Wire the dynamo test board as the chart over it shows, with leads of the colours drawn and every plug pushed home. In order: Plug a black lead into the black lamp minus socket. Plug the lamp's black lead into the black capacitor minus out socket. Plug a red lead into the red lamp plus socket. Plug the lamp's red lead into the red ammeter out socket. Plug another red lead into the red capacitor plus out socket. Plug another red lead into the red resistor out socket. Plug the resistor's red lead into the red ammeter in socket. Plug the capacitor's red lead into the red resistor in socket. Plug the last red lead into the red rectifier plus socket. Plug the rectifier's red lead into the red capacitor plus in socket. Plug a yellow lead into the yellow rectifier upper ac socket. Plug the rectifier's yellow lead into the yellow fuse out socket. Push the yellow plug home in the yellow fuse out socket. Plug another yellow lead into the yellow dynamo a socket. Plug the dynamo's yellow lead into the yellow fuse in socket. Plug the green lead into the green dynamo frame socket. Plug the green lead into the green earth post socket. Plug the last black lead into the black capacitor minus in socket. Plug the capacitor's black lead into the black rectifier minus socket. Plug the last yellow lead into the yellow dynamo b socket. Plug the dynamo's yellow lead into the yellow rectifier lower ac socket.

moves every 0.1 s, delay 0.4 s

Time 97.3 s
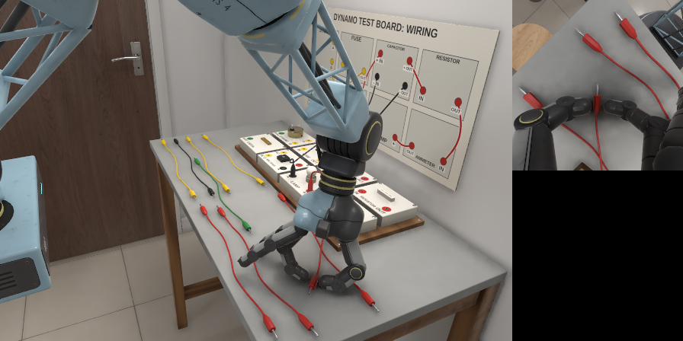C527 R527621382484596479408493539017t500479658i530625657m500519660r470624657e475481332

R500498500
R500498500t500504500m500495500
Rt500504500m500495500
Rm500495500
Rt500504500m500495500
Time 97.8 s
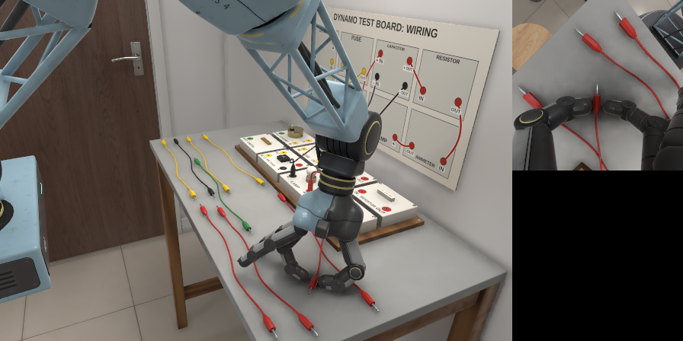C527 R527621382484596479408493539015t500479658i530625657m500518660r470624657e475481332

Rt500499500m500499500
R500498500t500502498i500498502m500495497r500498502
R500488500i500495505r500495504
R500477501500499500500t500504498i500494505m500494497r500494505
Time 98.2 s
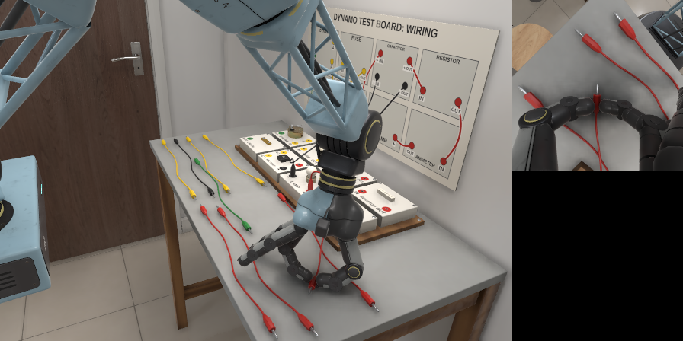C527 R527620382483596479408493538004t500484658i530625657m500512660r470624657e475481332

R499474504501495499500i500493506
R499479507503490499500t500505498m500493497r500493505
R500484511506483499500i500492506m500492496r500492506e489494489
R500487515508477499500t500506497m500491495r500492506e491499484
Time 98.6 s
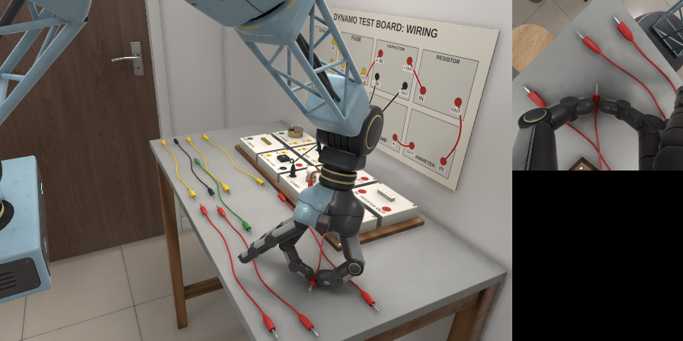C527 R527617383484596479408493538004t500483658i530622659m500511660r470621660e474480332

R500489517510473499500i500494504m500490495r500492505
R500491520511470500500t500507496i500495503r500493504
R500491521511469501500t500508496i500496503m500489494r500495503
R501491520511469503500i500495503m500488493r500496502
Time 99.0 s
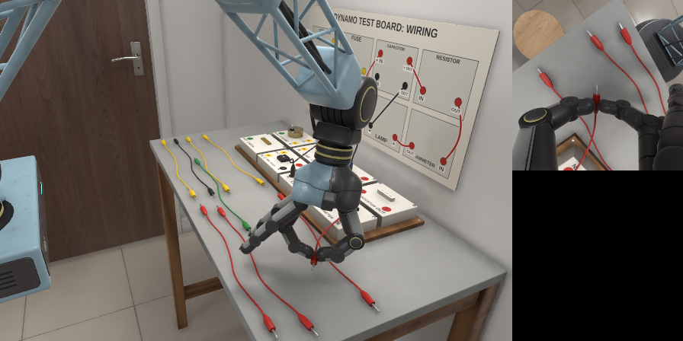C527 R527608386489598483402493519003t500484658i530615665m500511660r470614666e468475330

R501491520511469504500t500509495m500487493r500496502
R502491520510469505500i500498501m500487492r500496502
R502491521509469507500t500510494i500497501m500486492r500497502e518533485
R502492522509469508500i500496502m500485491r500497502
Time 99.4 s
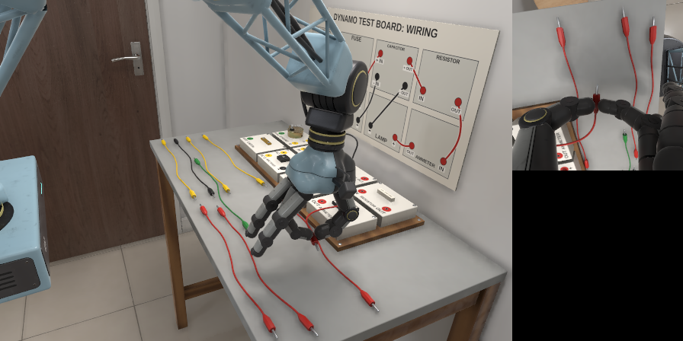C527 R527603395494600494404493473003t500484658i530609669m500511661r470606670e466477322

R502492522508469509500i500495502m500484491r500496502
R502491522507469509500t500511493i500494503m500484490r500496502
R502492523505469510500i500494503m500483490r500496502
R502492522504469510500
